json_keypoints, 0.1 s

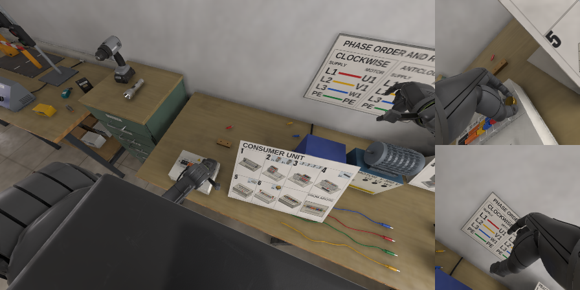R 584 -275 1242, 46 0 -89, 89 0 46, 42, tips 13 2 104, 13 77 105, 5 37 63, -8 34 56, -18 33 50. L 371 155 860, 1 0 -100, -100 0 -1, 7, tips 13 -26 104, 14 -52 106, 6 -38 58, -8 -35 52, -18 -34 47. Base. Head 22 58. Camera 117 24 1552, 49 20 -85, 38 -93 0
{"right": {"points": [527.8, -275.8, 1348.2, 556.1, -275.2, 1227.5, 610.9, -275.2, 1256.3], "thumb": [12.9, 2.1, 104.3], "index": [12.8, 76.7, 104.9], "middle": [5.2, 36.8, 62.7], "ring": [-7.9, 33.6, 55.8], "little": [-18.1, 33.0, 50.5]}, "left": {"points": [370.0, 154.2, 979.7, 357.4, 154.6, 859.7, 384.1, 154.6, 859.8], "thumb": [13.0, -25.6, 104.0], "index": [13.5, -52.2, 106.1], "middle": [5.8, -37.7, 58.3], "ring": [-8.1, -35.1, 52.0], "little": [-18.2, -34.1, 46.8]}, "base": [0.0, 0.0, 0.000], "head": [0.386, 1.011]}

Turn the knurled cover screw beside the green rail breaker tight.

{"right": {"points": [527.7, -275.2, 1348.3, 556.2, -274.9, 1227.7, 610.8, -274.9, 1256.3], "thumb": [12.9, 2.7, 104.8], "middle": [5.2, 36.8, 62.8], "ring": [-7.9, 33.5, 55.9], "little": [-18.0, 33.0, 50.6]}, "left": {"points": [369.8, 155.1, 979.3, 360.5, 155.5, 859.2, 380.5, 155.4, 859.3], "thumb": [11.5, -40.0, 100.0], "index": [17.1, -36.2, 100.1], "middle": [5.8, -37.7, 57.6], "ring": [-8.1, -35.1, 51.2], "little": [-18.1, -34.1, 46.9]}, "base": [0.0, 0.1, 0.000], "head": [0.383, 1.011]}
